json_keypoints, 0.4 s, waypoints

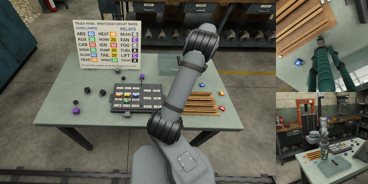R 539 -103 17, -12 4 -99, -21 98 6, 46. Base. Head 2 54. Camera 13 171 646, 59 2 -81, 3 -100 0
{"arm": {"points": [553.8, -107.2, 135.9, 545.6, -134.8, 14.8, 531.9, -70.4, 19.0]}, "base": [0.0, 0.0, 0.000], "head": [0.030, 0.937]}

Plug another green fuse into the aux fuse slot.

{"arm": {"points": [553.9, -108.0, 134.8, 544.2, -128.9, 14.3, 533.4, -78.2, 17.5]}, "base": [0.0, 0.2, 0.000], "head": [0.028, 0.936]}
